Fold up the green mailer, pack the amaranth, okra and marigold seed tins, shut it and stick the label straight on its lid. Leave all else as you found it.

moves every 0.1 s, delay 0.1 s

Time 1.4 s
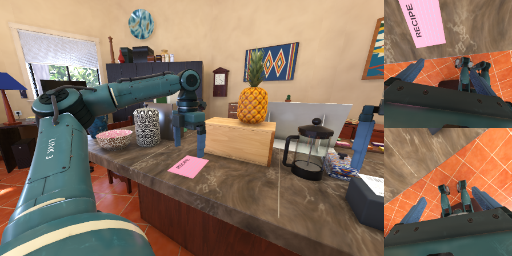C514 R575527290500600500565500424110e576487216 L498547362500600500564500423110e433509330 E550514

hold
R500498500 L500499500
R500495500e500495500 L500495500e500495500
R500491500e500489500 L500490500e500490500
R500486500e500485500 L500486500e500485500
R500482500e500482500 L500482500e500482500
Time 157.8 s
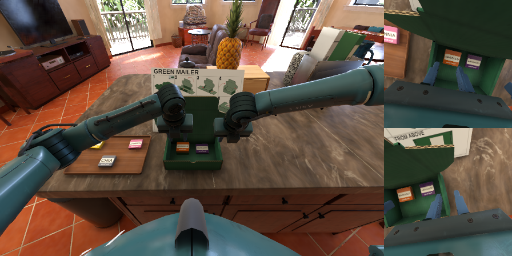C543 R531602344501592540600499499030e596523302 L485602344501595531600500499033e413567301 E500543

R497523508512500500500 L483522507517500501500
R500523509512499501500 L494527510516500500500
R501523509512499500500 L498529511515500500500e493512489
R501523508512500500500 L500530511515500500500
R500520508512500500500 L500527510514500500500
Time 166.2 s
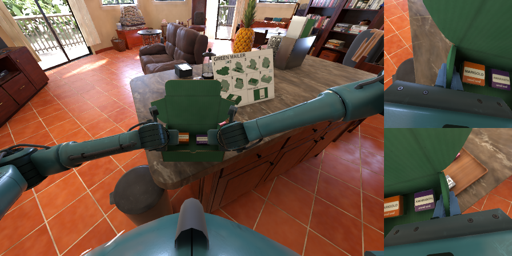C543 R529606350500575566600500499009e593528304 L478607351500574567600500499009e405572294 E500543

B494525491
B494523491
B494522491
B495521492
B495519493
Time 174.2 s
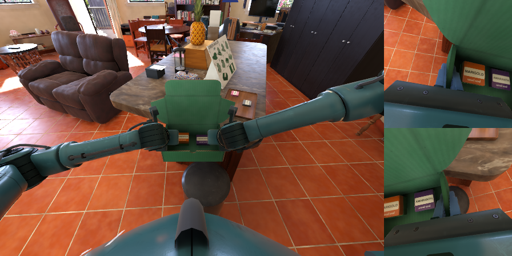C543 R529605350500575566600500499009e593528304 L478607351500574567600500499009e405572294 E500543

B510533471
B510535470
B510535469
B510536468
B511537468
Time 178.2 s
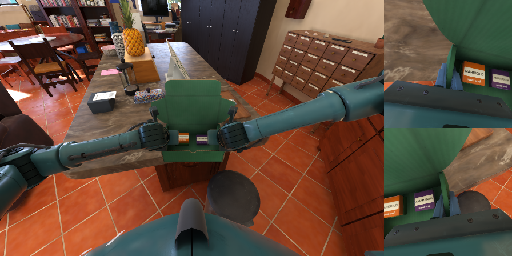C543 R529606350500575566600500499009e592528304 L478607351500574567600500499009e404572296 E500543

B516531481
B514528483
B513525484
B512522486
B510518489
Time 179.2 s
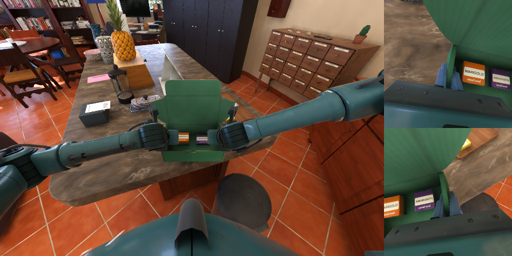C543 R529605350500575566600500499009e594528304 L479607351500574567600500499009e405572294 E500543

hold
R500500500500500500500 L500500500 B504502500
B516508500
B530514501
B539517502
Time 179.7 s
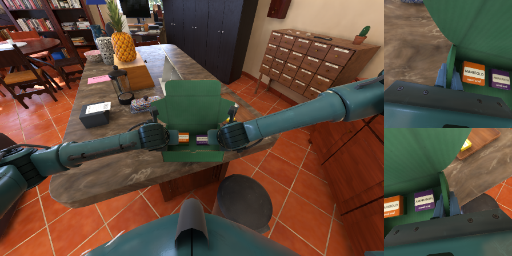C543 R529605350500575567600500500009e592528307 L478606351500574567600500499009e403572297 E500543

B539517501
B531514501
B516508500
hold
hold
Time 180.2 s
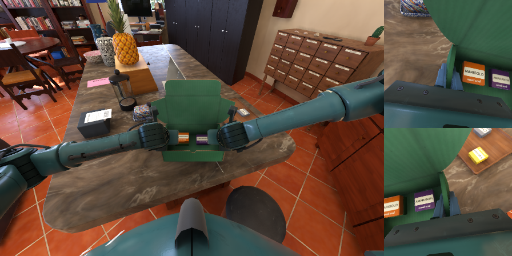C544 R529606350500575566600500499009e594528303 L479607350501575567600500499009e405572293 E500543

L501498498
hold
hold
R500499499500500500497
R500499499500500500497
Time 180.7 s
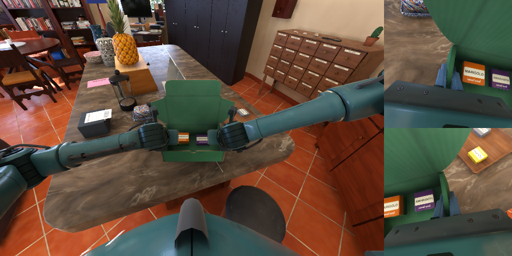C543 R529606350500575566600500500009e594528304 L478607351500574567600500499009e405572294 E500543

hold
R500500500500500500497
R500500500500500500497
R500500500500500499497
R500500500500500499497
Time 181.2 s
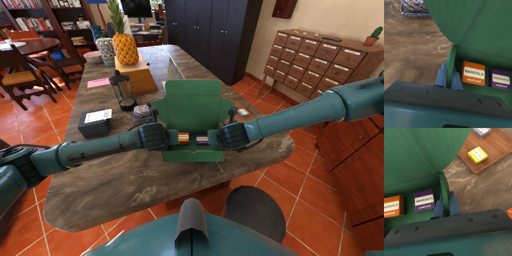C543 R529606350500575566600500500009e594528304 L478607351500574567600500499009e405572294 E500543

hold
hold
R500513500500500500497 L500513500
R500525500500500500497 L500525500
R500528499500500499497 L500528500
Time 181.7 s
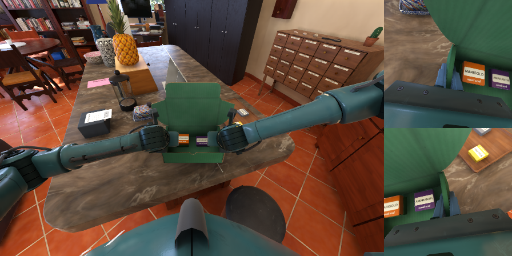C543 R529610350500575566600500500009e593529304 L478611351500574567600500499009e405573294 E500543

R500524499500500499497 L500524500
R500520499 L499519499
R500516500 L499515500
R500509500 L500509500
hold
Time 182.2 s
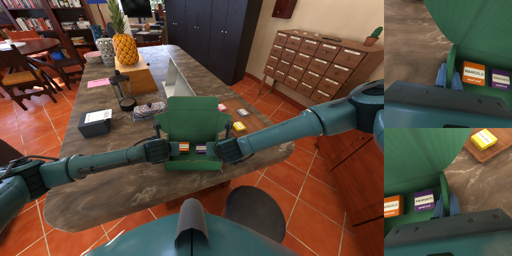C543 R529620350500575566600500500009e591538306 L478622351501574567600500499009e406578291 E500543

hold
R500502500500500500516 L499501499500499500516
R499501501501499500500 L499500499
hold
R500495499499500500500 L499495499498499500500
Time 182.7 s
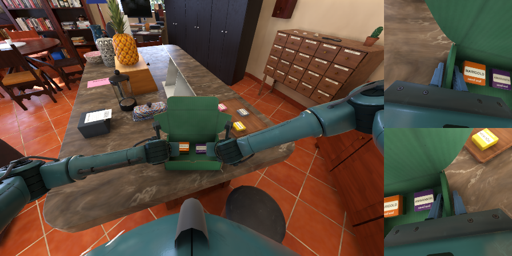C543 R528621350500574567600500501025e591538306 L478622350500574567600500500025e406578290 E500543

R501479493490501500500 L499479493489499500500e500485510
R501462487480501500510 L500462486480500500510e501475516
R503455484476503501500 L498455484477503500500e501472516
R505456485476508503500 L495456485477508501500
R509463491480518507500 L490463490482520503500
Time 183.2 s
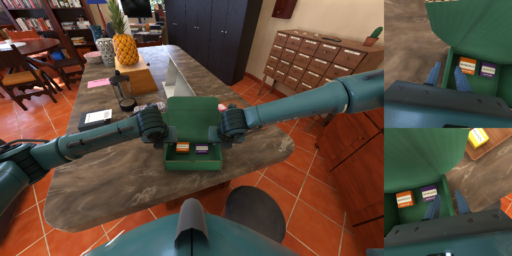C543 R530605345501590543600500497035e594525303 L477606345501590543600500497035e406570296 E500543

R514469497484528509500 L486468496487530503500
R517472500486533510500 L483471499489534503500
R517472501487534510500 L482471500490536503500
R517473501487534509500e511493490 L482472501490536503500
R516475502487533509500e509493491 L483475502491535504500
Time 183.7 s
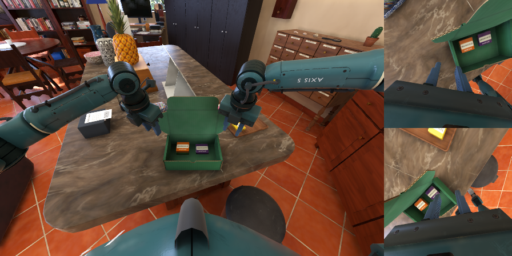C543 R538588343498599514581510443035e601518297 L468589343512598516581500441035e400557297 E500543

R512479508488533509500 L487479508494535502500
R507484514489534508500 L493483515496536499500
R499491524491535506500 L500490525501535495500
R492498532494535505500 L505497533505534491500
R489508531496529503500 L508506531506528491500
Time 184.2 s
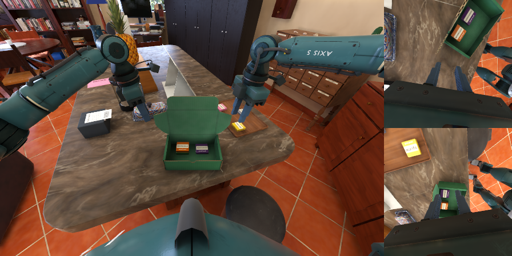C543 R541579353485599499520502402035e599518299 L465580354521598500520495402035e404550302 E500543

R489517524497521502500 L510515523505520493500
R492525513499511501500e488509509 L510524512503511497500
R495527504 L509527504
R497517500501500500500 L505517500501500500500
R499506499
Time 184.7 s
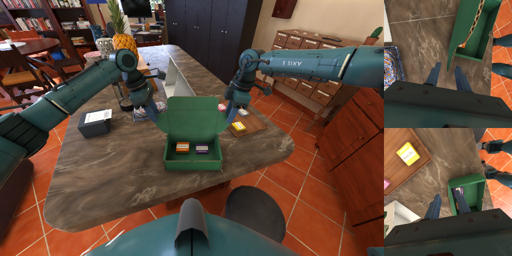C543 R537590360483599499501499400035e593522303 L469590360527596499500499400035e409554303 E500543

L500500500
hold
R500500500500500500495 L500500500500500500495
hold
L500500500500500500495
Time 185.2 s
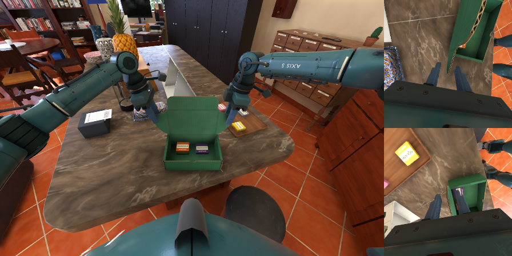C543 R537590360483599499501499400030e593523303 L470590360527596499501499400030e409555303 E500543

R500500500500500500495 L500500500500500500495
hold
R500500500500500500495 L500500500500500500495
hold
R500500500500500500495 L500500500500500500495
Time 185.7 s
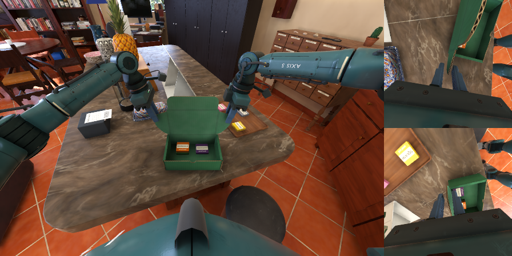C543 R537590360483599499501499400020e593523303 L470590360527596499501499400020e409555303 E500543

hold
R500500500500500500495 L500500500500500500495
hold
R500500500500500500497 L500500500500500500497
hold
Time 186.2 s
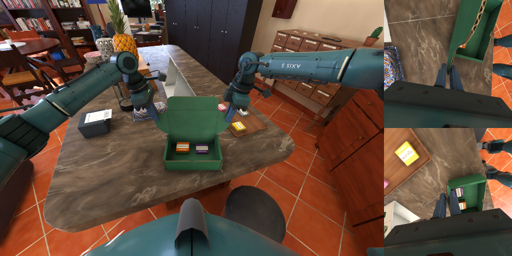C543 R537590360483599499501499400004e593523303 L470590360527596499501499400004e409555303 E500543

R500500500500500500497 L500500500500500500497
hold
hold
R500500499500502500500 L500500499500498500500
R500500496501511500500 L500500495501489500500e491500495
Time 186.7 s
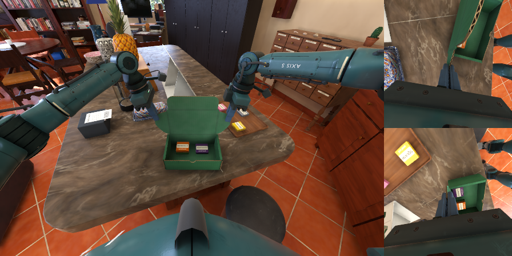C543 R537590360483599499500499400002e593523303 L470590360527596499501499400002e409555303 E500543

R499500491502521500505 L501500490502478500505e484502490
R498500488504531501500 L503500487503468499500
R496501486505538501500 L505501486505462499500
R493502487506543502500 L508503487506459499500
R491503489506544502500e493478496 L509504489505457498500
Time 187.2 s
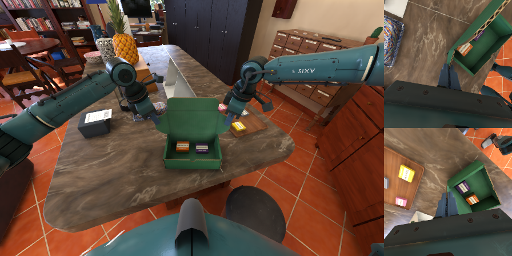C543 R535591354486597518442506419002e598516298 L472590354522595524559507420002e400558297 E500543

R489503492506544503500 L511506491505457497500
R488504495506544504500 L513506494505457496500
R487506497507543506500e484497507 L514508497506458494500
R486507499508541508500e485504509 L514509499507461492500
R487508500510536509500 L512511500509466491500
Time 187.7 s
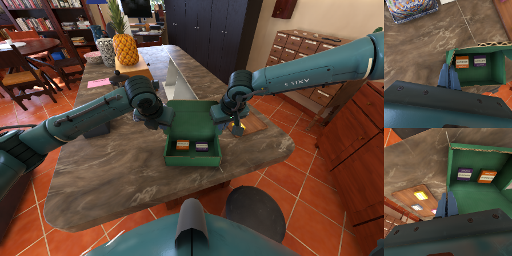C543 R529593351497593536402504480002e592510299 L478592350505589545598504481002e406563299 E500543

R490509501512529509500 L509512501512472491500
R494512499514518506500e492509507 L505514500514482494500
R499513497515507502500e500518507 L501515498515493498500
R500514495515501501500 L499516496515499500500
R501515494515500501500 L499517495515500500500
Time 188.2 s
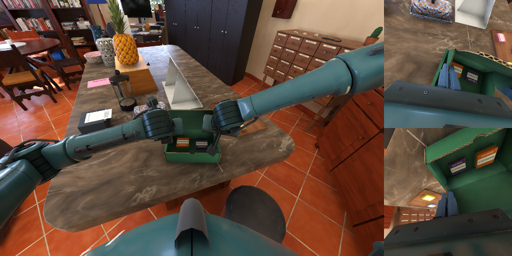C543 R525598349502577563401491514002e586515304 L482597349497570571599491514002e410573297 E500543

R501516494514499499500 L498518494514501501500
R502516494513498498500 L497518495513502502500e492509489
R502515495512496497500 L497517496511503504500
R503514496510496496500 L496516497509504505500
R502510498505497497500 L497512498505503504500
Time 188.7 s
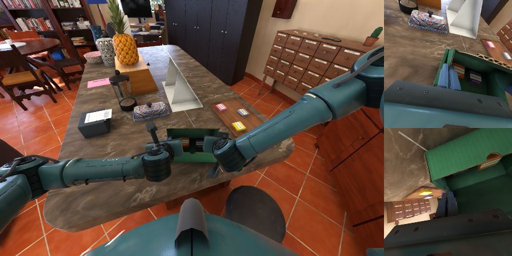C543 R525604347501558582401492508002e583524308 L481604346499549587599490507002e407578292 E500543

hold
hold
R500500500500500500500
hold
R500500501
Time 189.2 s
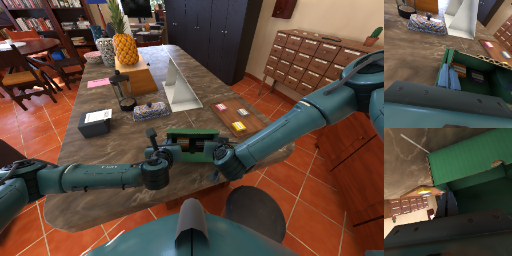C543 R526605346501554584400493506002e582527309 L481605345500545589600492504002e405579290 E500543

hold
R500500501500500500520
hold
hold
hold
hold
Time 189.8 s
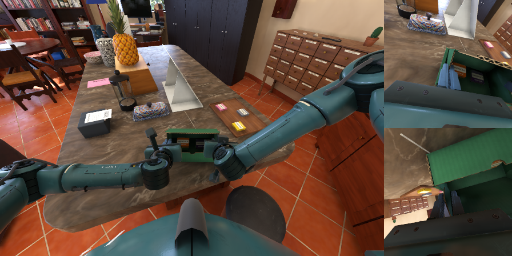C543 R526605346501554584400493506022e582527309 L481605345500545589600492504002e405579290 E500543

hold
R500500500
R502493489498500500500
R506482472497500500518e509485494
R517477472497500500500e520479488
R531478487496500500500e542483478
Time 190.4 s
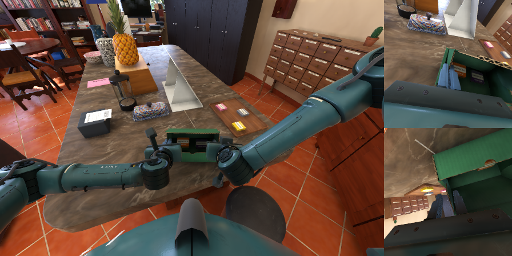C543 R529598338501557582400493506036e587521306 L481605345500545589600492504002e405579290 E500543

R529478501488499498500e554487469
R514476510479498497500e541486471
R498474514473497497500e520483481
R486477517472496498500
R475484518474497499500
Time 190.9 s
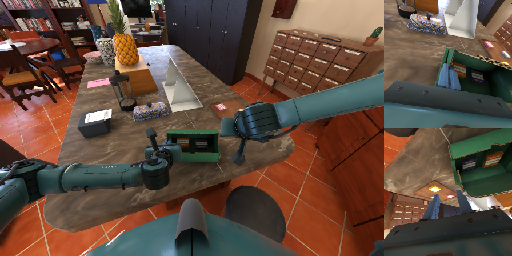C543 R535585343501583555400499502040e602513295 L481605345500545589600492504002e405579290 E500543

R462495519479498500500
R455505517484499500500
R456510514487500500500
R464512507490500500500
R477516496495500500500
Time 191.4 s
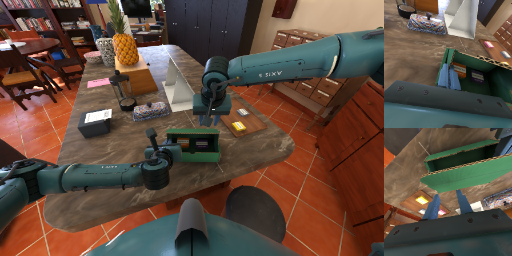C543 R514586350500596529400500501040e583514305 L481605345500545589600492504002e405579290 E500543

R489516491
R497509494500500500500
hold
hold
L498503501498499501520
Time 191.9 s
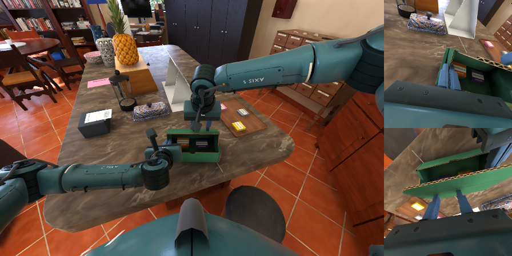C543 R510591348500597526400500501040e577517308 L481605345500545589600492504002e405579290 E500543

hold
L500501501
hold
hold
hold
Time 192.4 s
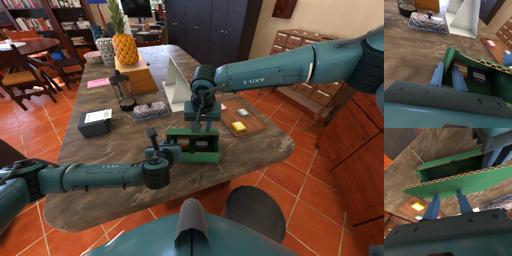C543 R510591348500597526400500501040e577517308 L481606345498547588600493505022e406579290 E500543

L499499499
L497491486
R500501499 L494482469500500500508
R499508494e498499500 L482480475498501500500
R498518489 L468484493494501500500
R498523488 L473490515485501501500
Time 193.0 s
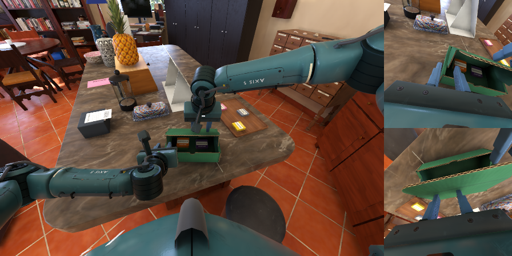C543 R510593346500597526400500501040e576518308 L474599336500549587600493504030e397575286 E500543

R499525489 L489495530475502502500
R500526493 L500497537469503503500
R501527495 L503497537468504502500
R501519497 L512499534469503500500
L524504531472502500500
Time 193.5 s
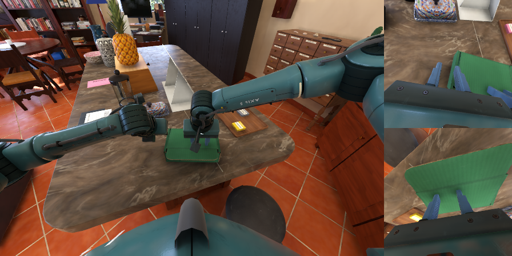C543 R509606342500597526400500501041e576523309 L470597352500582557600499501030e400565294 E500543

L535509526476501500500
L541513521479500500500
L539513518482500500500
L534512515485500500500
L530511513487500500500
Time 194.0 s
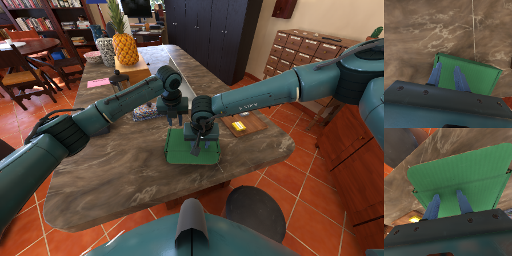C543 R509608341500597526400500501040e575524310 L489601365501599515600500499030e430559310 E500543

L519508508492500501500
L506504503498499501500
L499502501
hold
L500501500
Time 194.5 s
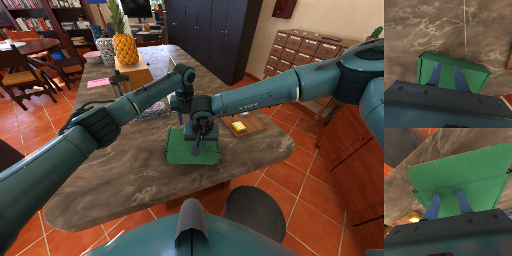C543 R510608342500597526400500501040e576524310 L497604368500600501600500499030e447556312 E500543

L501508498
L502518497500501500500
L501519498
L500514500
L500511500
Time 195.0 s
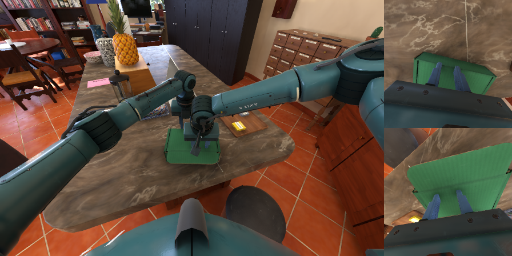C543 R509608342500597526400500501040e575524310 L498611367500600502600500498030e447559311 E500543

R499501500 L500511500
R497502491 L500512500
R494502480
R492502474500501500500 L500512500
R492502472
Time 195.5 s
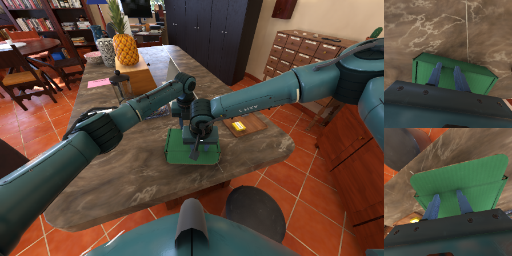C543 R508608337500597526400500501040e575524310 L498611368500600502600500498030e447560311 E500543

R494504473e493497501
R498507477e494498501
R500513487e495502501
R500518497e496508502
R501519502e497513503
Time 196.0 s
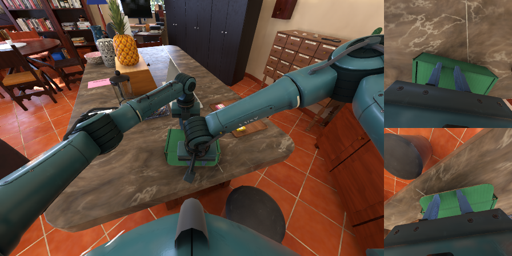C543 R505611324500596527400500502040e572523311 L498611368500600502600500498030e447560312 E500543

R501520502e497513503
R501521502
R501520502
R501519502
R501518503
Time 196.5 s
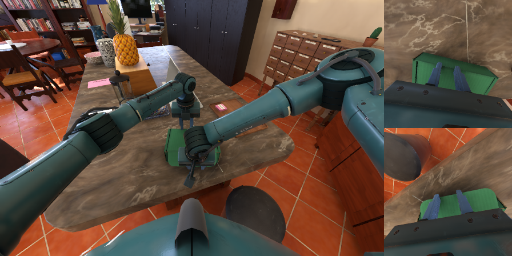C543 R505619325500596527400499502040e570528312 L498611368500600502600500498030e447560312 E500543

R501511505
R501501509
R501490510
R501485512
R501482513 L500512498
